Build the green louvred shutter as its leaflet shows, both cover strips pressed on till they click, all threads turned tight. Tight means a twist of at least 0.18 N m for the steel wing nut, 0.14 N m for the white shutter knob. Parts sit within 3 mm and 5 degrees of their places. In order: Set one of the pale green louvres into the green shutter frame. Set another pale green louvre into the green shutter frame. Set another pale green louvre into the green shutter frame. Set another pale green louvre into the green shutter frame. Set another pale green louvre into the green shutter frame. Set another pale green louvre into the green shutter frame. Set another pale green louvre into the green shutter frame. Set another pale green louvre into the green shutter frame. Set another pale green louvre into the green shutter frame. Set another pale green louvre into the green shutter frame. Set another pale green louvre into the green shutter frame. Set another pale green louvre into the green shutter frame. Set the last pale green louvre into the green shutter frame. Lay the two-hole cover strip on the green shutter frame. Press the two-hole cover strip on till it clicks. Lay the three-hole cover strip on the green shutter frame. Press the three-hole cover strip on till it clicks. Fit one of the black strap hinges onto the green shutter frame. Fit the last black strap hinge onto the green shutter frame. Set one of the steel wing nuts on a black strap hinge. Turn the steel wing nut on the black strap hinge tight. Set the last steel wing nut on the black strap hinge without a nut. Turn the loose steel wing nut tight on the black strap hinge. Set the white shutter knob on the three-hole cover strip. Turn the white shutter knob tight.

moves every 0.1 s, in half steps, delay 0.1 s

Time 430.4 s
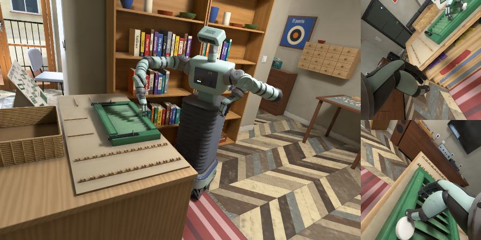C524 R462624549500600500534500406043t519515604i520572606m505572605e447568641 L576597518500600500581500559012t512473604i520449605m506448605e654573564

R471508524t490494500
R483508532t492489501
R500508533t497485501
R512506527t502485501
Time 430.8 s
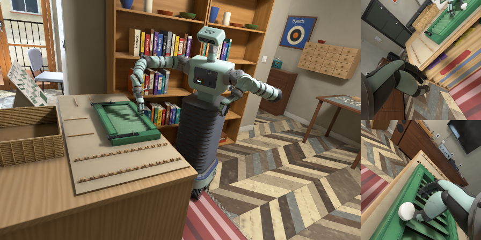C524 R459624555499600500535500406046t504513604i520572606m505572605e444567647 L576597518500600500581500558012t512473604i520449605m506448605e654573564

R511506515t507488501
Rt510493501
Rt508498500
Rt506501500
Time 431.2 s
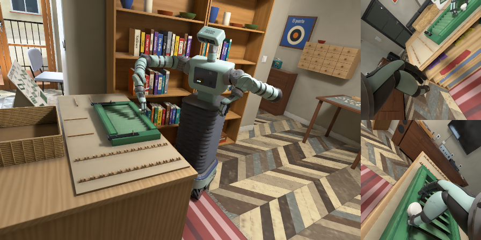C524 R461625557499600500535500406058t512501604i520572606m505572605e443566648 L576597518500600500581500559012t512473604i520449605m506448605e654573564

Rt504503500
Rt502504500
R503502497t501505500
R517504495t500505500
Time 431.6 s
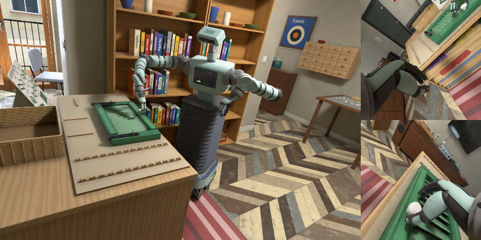C524 R461625557499600500535500406057t514502604i520572606m505572605e443566648 L576597518500600499581500559012t512473604i520449605m506448605e654573564

R524504488t500506500
R522504477t500507500
R512504469t499508500e519486468
R497506465t498509500e519490468
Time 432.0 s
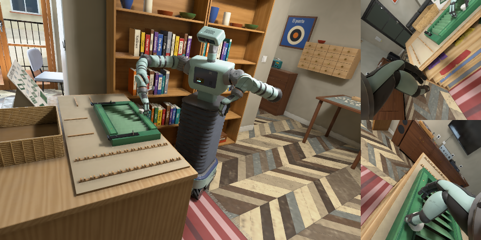C524 R466625554499600500535500406055t516504604i520572606m505572605e445566644 L576597518500600499581500559012t512473604i520449605m506448605e654573564

R481506468t497508500
R471506478t495505500
R465504492t494501500
R464504506t495498501
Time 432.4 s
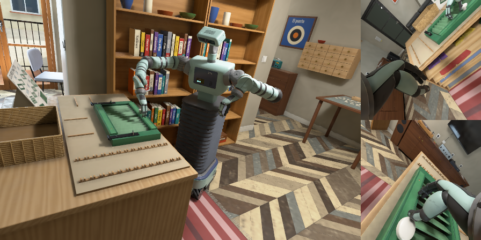C524 R462625549500600500535500406044t514515604i520572606m505572605e447568641 L576597518500600500581500559012t512473604i520449605m506448605e654573564

R467504509t496494501
R473506503t498492501
R479504506t500493500
R485502522t502496500
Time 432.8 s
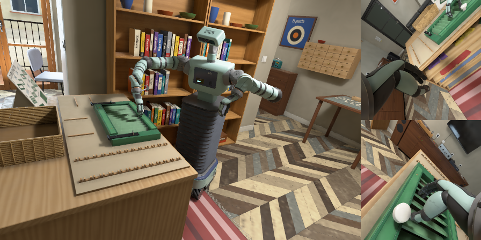C524 R457625551499600500535500406050t510508605i520572606m505572605e446569643 L576597518500600499581500559012t512473604i520449605m506448605e654573564

R497502535
R516504537t502500500
R520504528
R508504512
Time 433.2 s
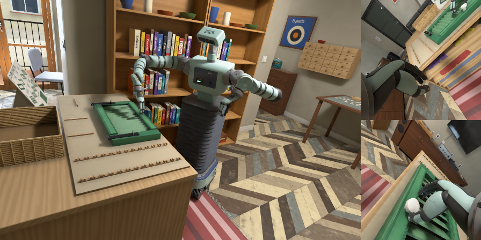C524 R460625559499600500535500406052t512507605i520572606m505572605e442566650 L576597518500600499581500559012t512473604i520449605m506448605e654573564

hold
hold
hold
R499504490
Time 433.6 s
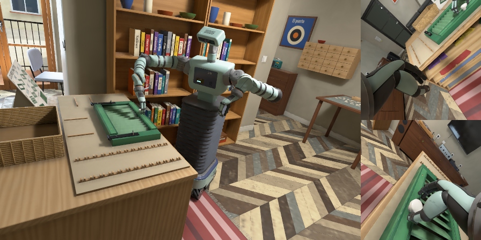C524 R460625559499600500535500406052t512507605i520572606m505572605e442566651 L576597518500600500581500559012t512473604i520449605m506448605e654573564

R505504485
R515504486
R523504489e509478486
R525504482t502505500e513478479
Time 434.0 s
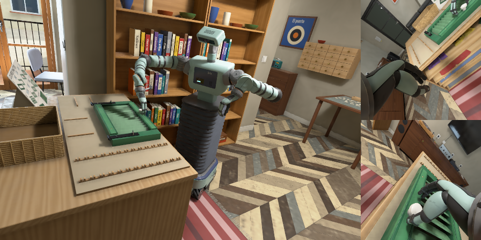C524 R463625557499600500535500406058t511501604i520572606m505572605e443566648 L576597518500600499581500559012t512473604i520449605m506448605e654573564

R519504474t502508500e516486474
R507504466t501510500e518492469
R493506466t499511500
R478506471t496509500
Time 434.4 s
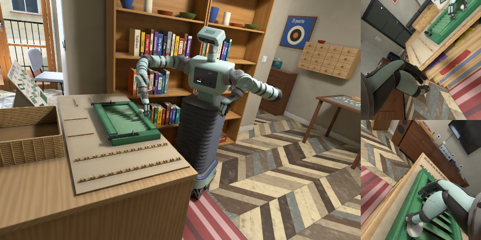C524 R466625552500600500535500406051t518507604i520572606m505572605e446566643 L576597518500600500581500559012t512473604i520449605m506448605e654573564

R468504481
R465504495t495501500
R467504506t495497500
R473506517t496494500
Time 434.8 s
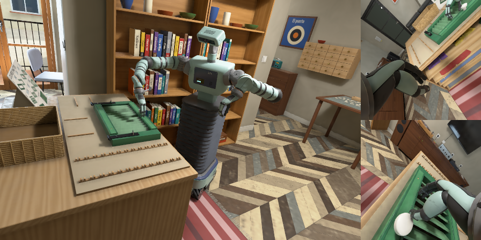C524 R460625550500600500535500406042t512516604i520572606m505572605e447568642 L576597518500600500581500559012t512473604i520449605m506448605e654573564

R478506523t498491500
R480506519t501489500
R483502514t503490500
R491502514t503493500
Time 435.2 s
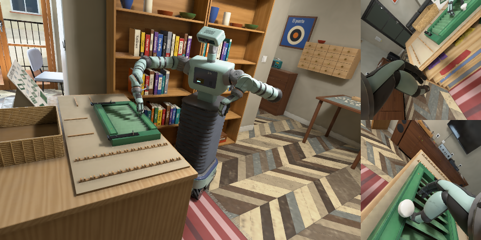C524 R457625554499600500535500406052t510507604i520572606m505572605e444568646 L576597518500600499581500559012t512473604i520449605m506448605e654573564

R501504518t502499500
R511504520t502502500
R516504518
R510504510
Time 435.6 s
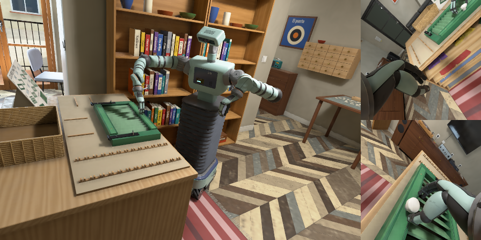C524 R459625559499600500535500406052t513506604i520572606m505572605e442566650 L576597518500600500581500559012t512473604i520449605m506448605e654573564

R501504501
hold
hold
R499504490
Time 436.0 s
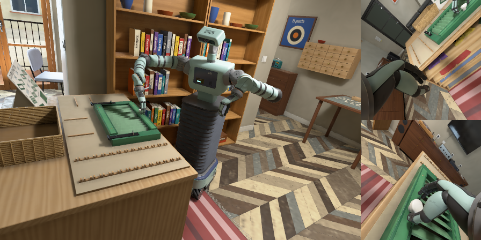C524 R460625559499600500535500406052t513507604i520572606m505572605e441566651 L576597518500600500581500559012t512473604i520449605m506448605e654573564

R503504483
R513504485
R523504489e510476485
R523504484t501505501
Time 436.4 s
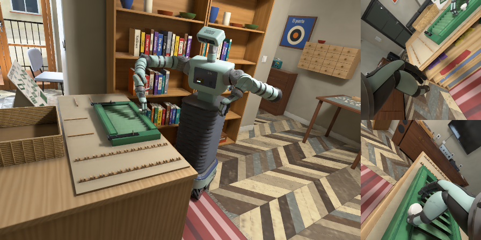C524 R463625557499600500535500406057t512502604i520572606m505572605e443565648 L576597518500600499581500558012t512473604i520449605m506448605e654573564

R518504472t501507501
R507506466t500508501
R493506466t498509500
R477506472t496508500
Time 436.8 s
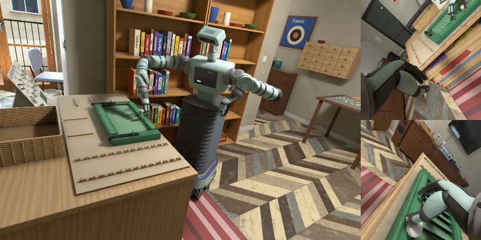C524 R466625552500600500535500406052t517507605i520572606m505572605e446567643 L576597518500600500581500559012t512473604i520449605m506448605e654573564

R470506479t494505500
R474504481t493501500
R479502484t495498500
R475500496t499496500
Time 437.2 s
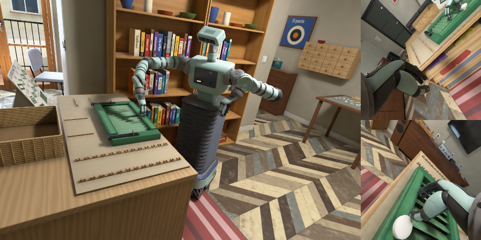C524 R461625548500600500535500406047t511512605i520572606m505572605e448569640 L576597518500600499581500559012t512473604i520449605m506448605e654573564

R466502510t501495500
R469504529t502496500
R482504542
R503504544
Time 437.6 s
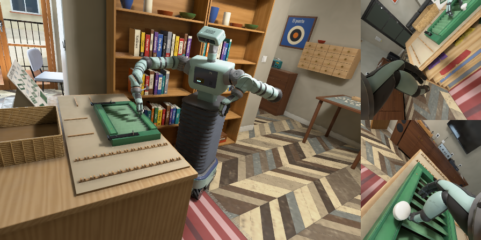C524 R457624554499600500535500406051t512508605i520572606m505572605e444569646 L576597518500600500581500559012t512473604i520449605m506448605e654573564

R520504539e482464531
R516504520
hold
hold
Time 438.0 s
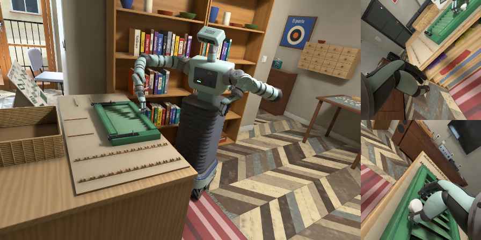C524 R460624559499600500535500406051t512507605i520572606m505572605e442566651 L576597518500600500581500559012t512473604i520449605m506448605e654573564

hold
R493504504t500502500i500498500m500497500
R493504510t500504500i500496500m500495500
R493504507i500496500m500495500
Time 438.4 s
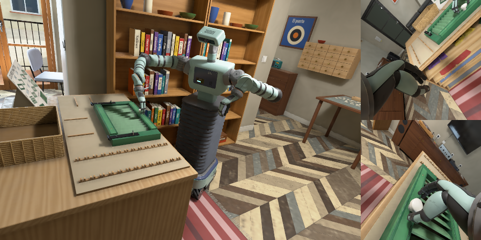C524 R460625561499600500535500406048t513509605i520570606m505569605e441565652 L576597518500600500581500559012t512473604i520449605m506448605e654573564

R494504500t500504500i500496500m500495500
Rt500504500i500495500m500495500
Rt500504500i500495500m500495500
Rt500504500i500495500m500495500
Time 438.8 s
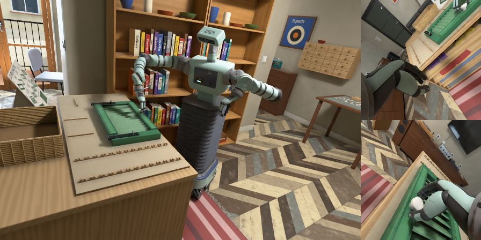C524 R459625561499600500535500406037t513513605i520564606m505563605e441565652 L576597518500600500581500559012t512473604i520449605m506448605e654573564

Rt500504500i500495500m500495500
Rt500505500i500494500m500495500
Rt500505500i500494500m500495500
Rt500506500i500494500m500495500
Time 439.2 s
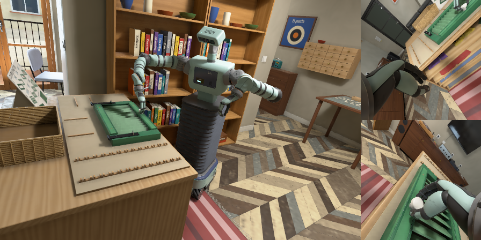C524 R459625561499600500535500406028t513518605i520558606m505558606e441565652 L576597518500600500581500559012t512473604i520449605m506448605e654573564

Rt500502499i500498499m500499499
Rt501517495i499492497m500492496
Rt503532488i498485495m499485493
R496504498500506500500t505540481i497480493m499481491
R496504498500534500500
R494504497500560500500i497480492m500481491
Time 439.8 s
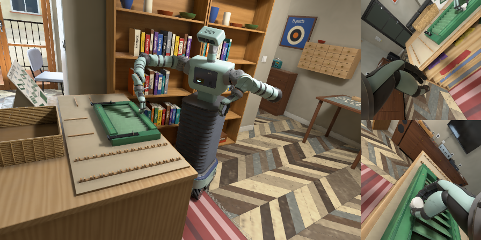C524 R459625561499600500529500404023t513520604i519556605m505556605e441563652 L576597518500600499581500559012t512473604i520449605m506448605e654573564

R494502497499544499500
hold
hold
hold
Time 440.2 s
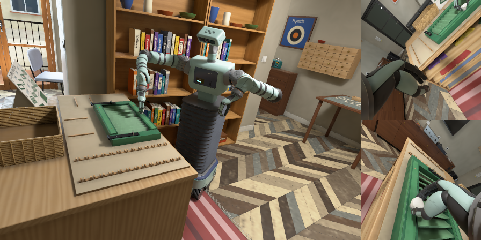C524 R459624561500600499505499400023t511520604i518556605m507556605e441559652 L576597518500600500581500559012t512473604i520449605m506448605e654573564

R494504497500514500500
R494504497500526500500
R494504497500518500500
hold
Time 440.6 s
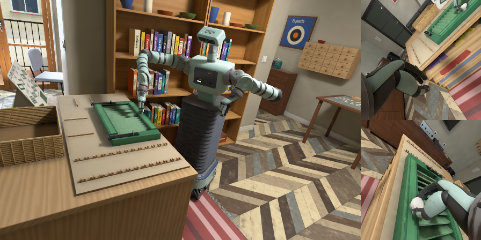C524 R460625561499600499494499400023t509520604i518555605m507557605e442557651 L576597518500600499581500559012t512473604i520449605m506448605e654573564

Rt510539481m497479491
hold
R493504498501504499500
R494504497501514499500
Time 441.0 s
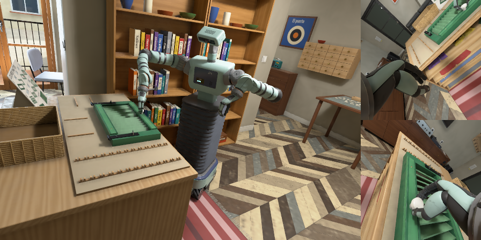C524 R460624561500600499492499400023t509520604i518555605m507557605e442557651 L576597518500600499581500559012t512473604i520449605m506448605e654573564

R494504497500524500500
R493504498500518500500t511539480m497479489e509480489
hold
hold
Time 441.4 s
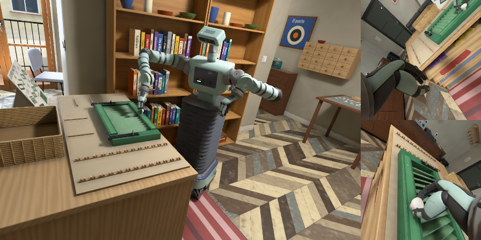C524 R459624561500600499481499402023t509520604i519555605m509556605e443556650 L576597518500600499581500559012t512473604i520449605m506448605e654573564

Rt512540480m495478489
R496504498500504500500
R496504498500514500500
R496504498501524499500
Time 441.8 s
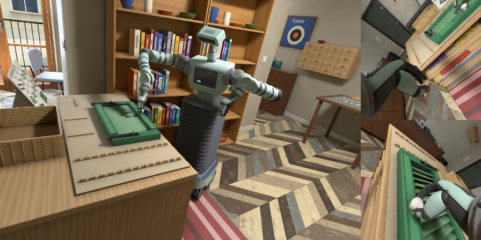C524 R459624561499600499476499403023t509520604i519555605m510556605e443555650 L576597518500600500581500559012t512473604i520449605m506448605e654573564

R496504498501518499500t513540479i498482493m494478488
hold
R496504498500502500500
Rt514540479m497478489
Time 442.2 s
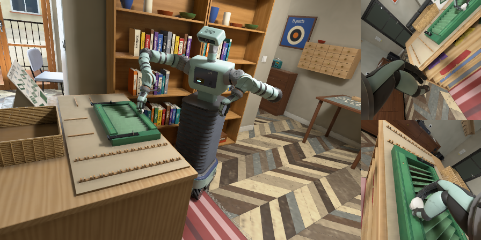C524 R459625561500600499469499405022t510520604i521554605m507556605e443555649 L576597518500600499581500559012t512473604i520449605m506448605e654573564

hold
R496504498500504500500t514540479m499480490
R497504497500516500500i496480492m504488494
R499504496501524499500m505491497
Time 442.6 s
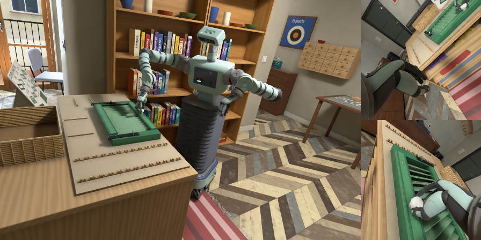C524 R459625561499600499464499407020t512521604i521556605m500551603e444555649 L576597518500600499581500559012t512473604i520449605m506448605e654573564

R499504496500518500500t511539480m504490496
Rm502486494
R499504496501504499500m502485493
hold
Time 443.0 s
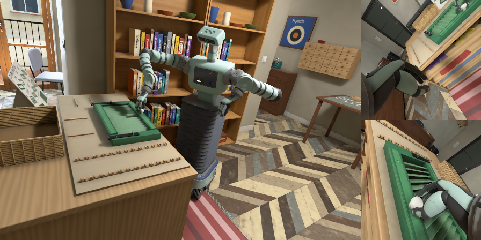C524 R459624561499600500458499409021t511521604i521556605m503554604e444555648 L576597518500600499581500559012t512473604i520449605m506448605e654573564

hold
R502504496500514500500i496478491m500484492
R502504496500526500500
R502504496500520497500
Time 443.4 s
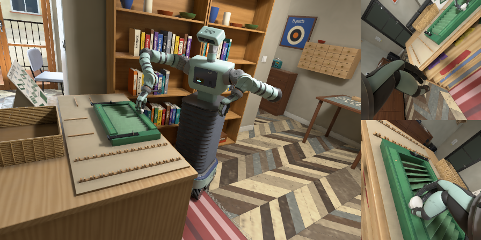C524 R459624561499600500449499414019t511521604i526554605m503553604e445555646 L576597518500600499581500559012t512473604i520449605m506448605e654573564

Rt514539479m501485493
hold
Rt515539479i490479491
R503504494500504500500
